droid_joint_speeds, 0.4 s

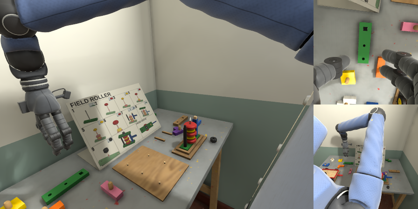R joints 122 -11 -107 90 -67 31 -14, 619 321 178, -1 0 -100, -90 -44 1, 52, tips 0 -38 176, 15 36 178, -15 37 178. Torso joints 568. Base. Camera 99 222 423, 83 -45 -32, -49 -87 -7

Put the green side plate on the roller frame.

[-0.22, -0.06, -0.06, -0.01, 0.03, -0.22, 0.03, 0.66, 0.000, 0.000, 0.000, 0.000, 0.000, 0.000, 0.000, 0.000, 0.000, 0.001, 0.000, 0.000, 0.000]
